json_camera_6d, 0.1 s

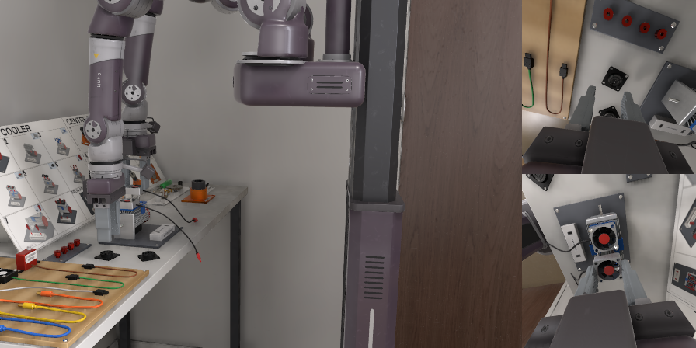R -310 23 1305, -1 98 19, -98 -5 19, 39. L -326 125 1132, -1 98 18, 8 -18 98, 42. Base. Camera 1159, 1 -98 -19
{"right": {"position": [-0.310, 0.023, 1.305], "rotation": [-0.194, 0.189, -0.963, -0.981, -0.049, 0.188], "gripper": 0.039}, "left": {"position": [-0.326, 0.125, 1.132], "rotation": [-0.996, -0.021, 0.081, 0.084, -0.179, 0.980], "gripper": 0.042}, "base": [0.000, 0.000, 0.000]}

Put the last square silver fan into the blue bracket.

{"right": {"position": [-0.309, 0.027, 1.305], "rotation": [-0.194, 0.188, -0.963, -0.981, -0.047, 0.188], "gripper": 0.029}, "left": {"position": [-0.326, 0.125, 1.133], "rotation": [-0.996, -0.021, 0.081, 0.084, -0.179, 0.980], "gripper": 0.042}, "base": [0.000, 0.000, 0.000]}
